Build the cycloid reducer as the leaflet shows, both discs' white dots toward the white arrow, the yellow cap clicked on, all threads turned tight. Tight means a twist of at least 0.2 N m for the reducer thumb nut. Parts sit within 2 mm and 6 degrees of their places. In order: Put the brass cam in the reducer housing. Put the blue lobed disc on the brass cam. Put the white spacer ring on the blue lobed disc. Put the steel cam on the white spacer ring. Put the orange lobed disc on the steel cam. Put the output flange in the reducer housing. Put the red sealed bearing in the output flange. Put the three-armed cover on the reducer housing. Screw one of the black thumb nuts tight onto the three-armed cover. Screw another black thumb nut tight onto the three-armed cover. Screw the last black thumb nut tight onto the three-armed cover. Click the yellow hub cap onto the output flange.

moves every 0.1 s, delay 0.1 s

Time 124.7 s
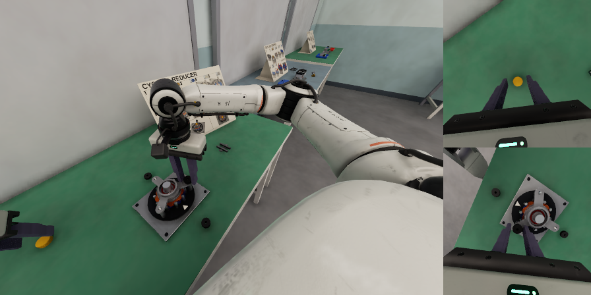C542 R472600321500600500401500512033e544544340 L377610284484594531589500545053e376546189

R500500500500442500500
R500500500500442500500
R500500500500442500500
R500500500500442500500e499497500
R500500500500442500500
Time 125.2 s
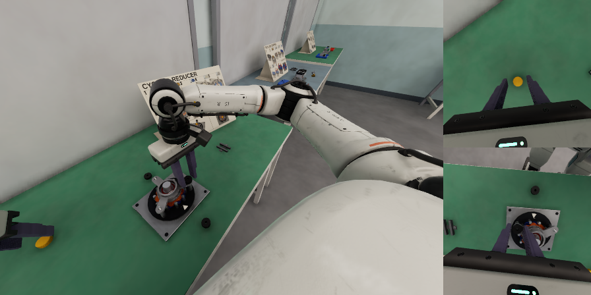C542 R472600321500600500445500417033e544544340 L377610284484594531589500545053e376545189

R500500500500446501480
R500500500500466500500
R500500500500488500500
hold
hold
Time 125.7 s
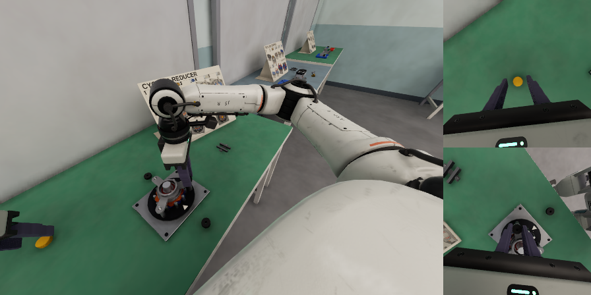C542 R472600321500600500505500400026e544543340 L377610284484594531589500545053e376545189

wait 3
R500500500500525500500
R500500500500549500500
R500500500500557500500
R500500501500558500500
R500500501500559499500e499497500
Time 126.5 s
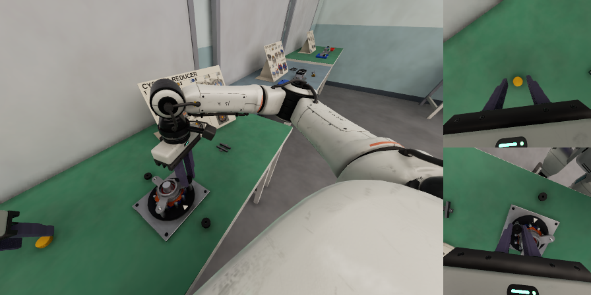C542 R472600321500600500449500414026e544544340 L377610284484594531589500545053e376545189

R500500501500559499500
R500500501500558499500
R500500501500558499500
R500500501500559499500
R501500501500559499500
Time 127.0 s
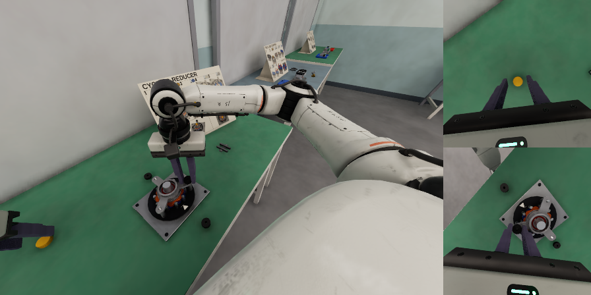C542 R472601321499600499400500507026e544544340 L377610284484594531589500545053e376546189

R501500501500558499500
R501500501500558499500
R501499501500558499500e498496500
R501499501500558499500
R501499501499559499500
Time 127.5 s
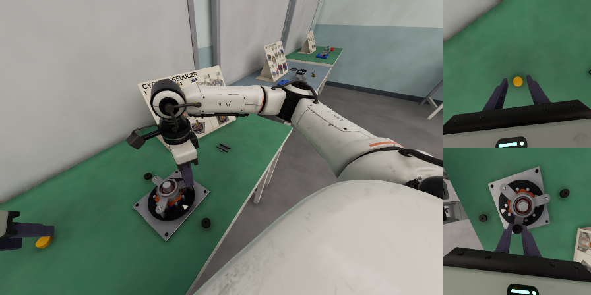C542 R472600321499600500461499592026e545543340 L377610284484594530589500545053e376545189

R501499500499559499500
R501499500499558499500
R501499500499558499500
R501499500500559499500
R501499500500559499500
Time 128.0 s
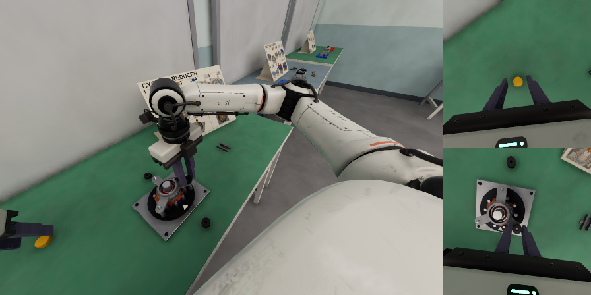C542 R472600321500600500565500576026e544543340 L377610284484594531589500545053e376545189

R501499500500559499500
R500499500500560500500e500497500
R500500500500560500500
R501500500500556499510
R501500500500536499506
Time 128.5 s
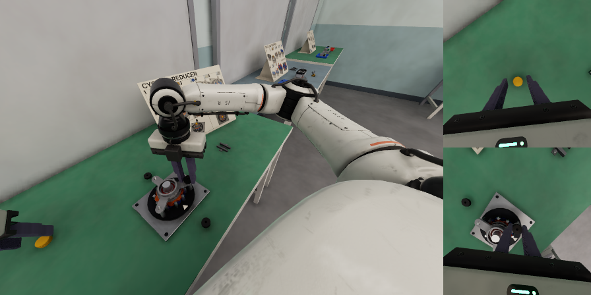C542 R472600321499600500597500477027e544543340 L377610284484594531589500545053e376545189

hold
R500500500
hold
hold
hold
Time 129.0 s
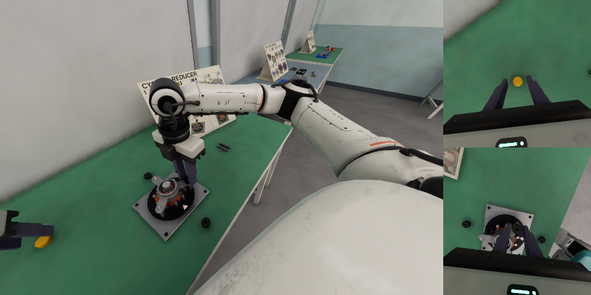C542 R472600321500600500586500448033e544543340 L377610284484594530589500545053e376545189

R499488500500493500500
R498477501500484500500
R495476502500475500500
R491481503500469500503
R488485504500467500500e488484498
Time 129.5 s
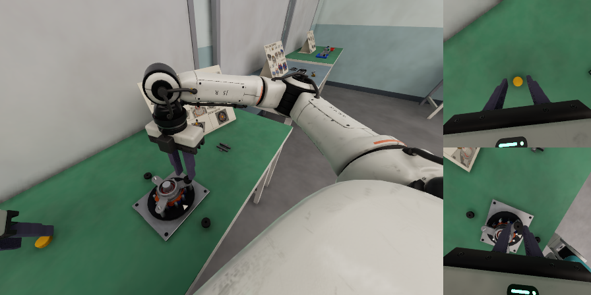C542 R471593321500600500595500469033e542540340 L377610284484594531589500545053e376545189

R486487505500467500505e490482498
R483489506500467501500e487486497
R482492507500467501507e486495497
R482495507500467500500e483498496
R481497507500467500500
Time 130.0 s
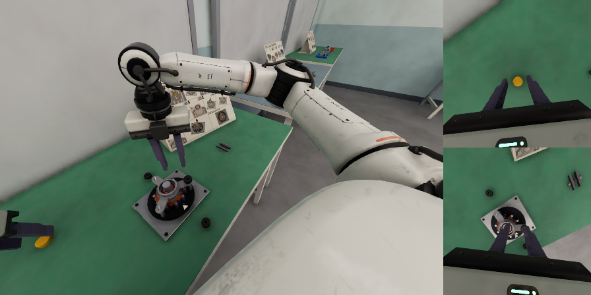C542 R463586324500600500595500531040e535533338 L377610284484594530589500545053e376545189

R481498507500467501500
R481500507500467501504
R481502507500466501500
R480503507501466501500
R481505507501467501500
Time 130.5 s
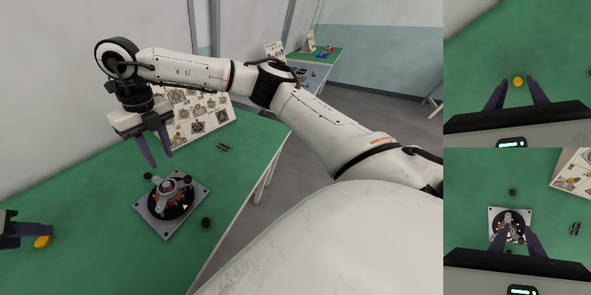C542 R452585328501600499558500581044e525532336 L377609284484594530589501545053e376545189

R482506506500467501504
R482507507500467501500
R482508507500467500500
R483510506500466500500
R484511506500466501500
